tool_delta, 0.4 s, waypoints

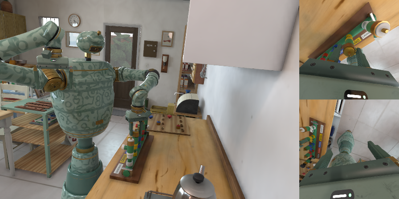R -382 177 758, 0 100 0, -90 0 -43, 110. L -39 431 905, 0 100 0, -87 0 -49, 45. Base. Camera 619, 2 26 97, 100 -8 0

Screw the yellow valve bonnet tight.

R500500500 L500499500500500399500 B500500500
